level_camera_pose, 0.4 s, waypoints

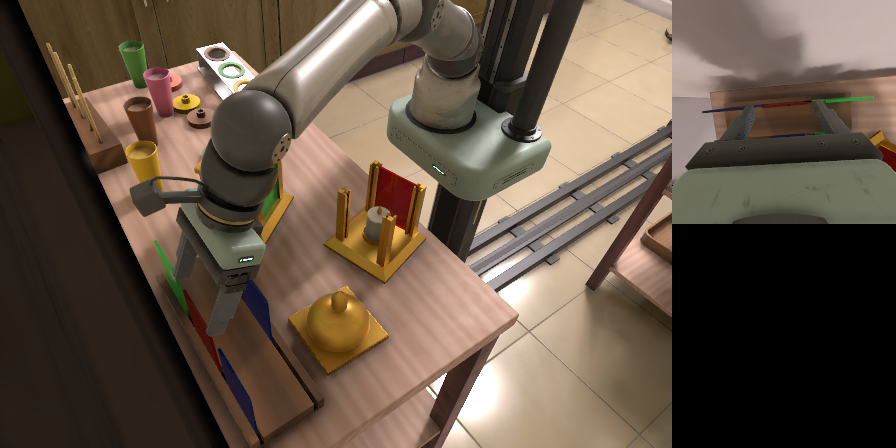R -147 499 347, -33 91 -23, -57 0 82, 86. Camera 632, 2 73 68, 100 -3 0
R463625337467591477443500582086

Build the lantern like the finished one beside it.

R463626336467591476443500582086
